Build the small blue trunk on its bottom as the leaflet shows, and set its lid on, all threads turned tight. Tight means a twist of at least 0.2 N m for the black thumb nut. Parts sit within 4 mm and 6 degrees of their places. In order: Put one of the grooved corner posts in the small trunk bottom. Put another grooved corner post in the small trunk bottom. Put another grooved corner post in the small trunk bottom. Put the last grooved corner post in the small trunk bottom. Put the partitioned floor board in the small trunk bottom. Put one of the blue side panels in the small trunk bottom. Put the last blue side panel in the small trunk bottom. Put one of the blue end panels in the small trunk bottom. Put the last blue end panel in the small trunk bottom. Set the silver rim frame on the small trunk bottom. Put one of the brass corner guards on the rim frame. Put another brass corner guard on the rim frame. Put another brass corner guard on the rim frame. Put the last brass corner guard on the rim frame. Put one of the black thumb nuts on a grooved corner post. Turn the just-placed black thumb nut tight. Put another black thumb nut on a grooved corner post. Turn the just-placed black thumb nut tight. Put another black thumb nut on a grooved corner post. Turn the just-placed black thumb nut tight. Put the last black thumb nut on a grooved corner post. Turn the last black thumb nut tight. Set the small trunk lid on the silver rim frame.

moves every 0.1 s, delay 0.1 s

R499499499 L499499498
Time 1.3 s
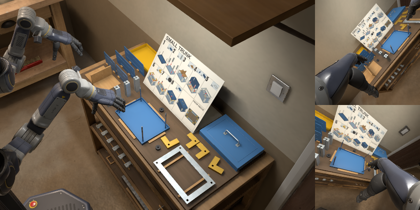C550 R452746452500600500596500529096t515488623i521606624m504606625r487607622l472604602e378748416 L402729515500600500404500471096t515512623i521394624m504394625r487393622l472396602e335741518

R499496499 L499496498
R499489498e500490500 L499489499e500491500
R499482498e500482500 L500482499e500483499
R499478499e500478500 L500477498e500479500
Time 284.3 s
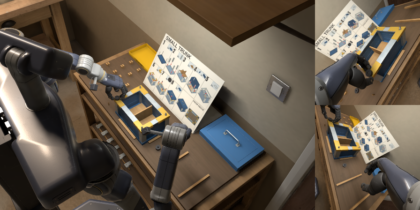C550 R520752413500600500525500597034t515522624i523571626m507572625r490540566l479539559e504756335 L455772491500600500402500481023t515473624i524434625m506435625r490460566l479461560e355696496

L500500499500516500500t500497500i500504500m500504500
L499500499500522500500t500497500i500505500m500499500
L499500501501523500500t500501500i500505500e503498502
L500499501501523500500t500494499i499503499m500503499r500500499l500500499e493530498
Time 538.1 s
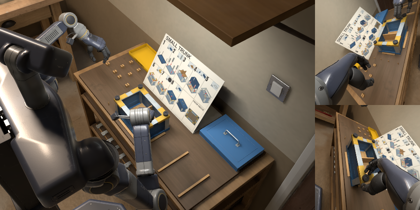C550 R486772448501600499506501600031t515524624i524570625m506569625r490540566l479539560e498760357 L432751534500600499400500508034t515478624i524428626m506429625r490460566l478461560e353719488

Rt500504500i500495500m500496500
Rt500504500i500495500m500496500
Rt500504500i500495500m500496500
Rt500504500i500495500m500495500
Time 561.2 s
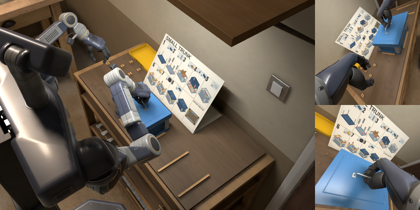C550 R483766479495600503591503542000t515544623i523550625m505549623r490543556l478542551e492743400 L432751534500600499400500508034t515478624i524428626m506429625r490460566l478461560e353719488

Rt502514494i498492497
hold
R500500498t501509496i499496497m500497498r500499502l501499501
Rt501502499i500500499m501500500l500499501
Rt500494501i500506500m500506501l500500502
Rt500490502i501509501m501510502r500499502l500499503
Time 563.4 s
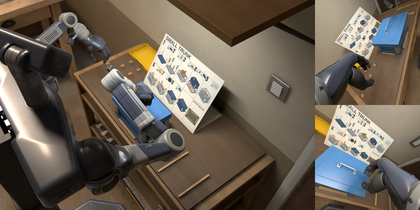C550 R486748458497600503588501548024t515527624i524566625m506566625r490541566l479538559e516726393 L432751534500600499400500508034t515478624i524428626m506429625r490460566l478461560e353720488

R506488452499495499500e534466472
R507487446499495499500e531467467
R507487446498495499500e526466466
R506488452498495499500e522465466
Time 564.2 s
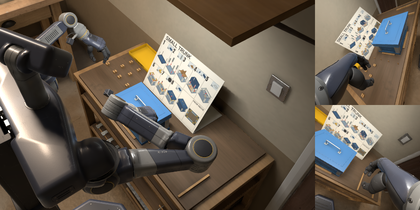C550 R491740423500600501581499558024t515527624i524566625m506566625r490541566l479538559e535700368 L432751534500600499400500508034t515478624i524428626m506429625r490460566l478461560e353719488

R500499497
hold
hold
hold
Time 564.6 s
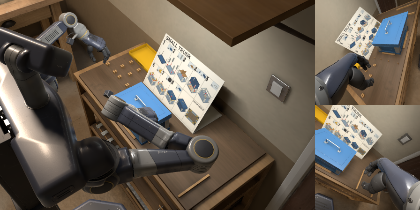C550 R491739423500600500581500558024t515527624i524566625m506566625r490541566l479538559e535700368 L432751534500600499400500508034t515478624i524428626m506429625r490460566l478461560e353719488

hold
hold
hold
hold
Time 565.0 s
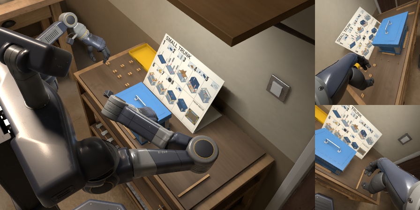C550 R491739423500600500581500558024t515527624i524566625m506566625r490541566l479538559e535700368 L432751534500600499400500508034t515478624i524428626m506429625r490460566l478461560e353719488

done
